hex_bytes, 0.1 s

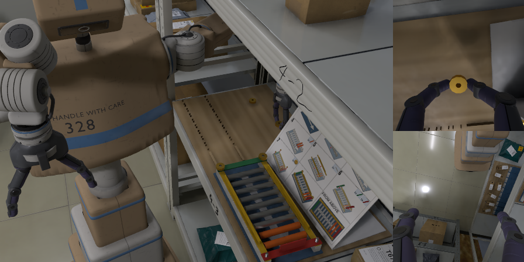R -266 593 528, 0 100 0, 88 0 48, 126, tips 0 -74 146, 0 74 147. L 309 968 1218, 1 100 0, 24 -1 -97, 23, tips 0 20 146, 0 -20 146. Base. Camera 1046, 0 64 77, 100 0 0

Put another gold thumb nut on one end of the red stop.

8057FB7FF8008008000008008008008008008006E18197C47FE7F7778EEC800800800800800800800800800
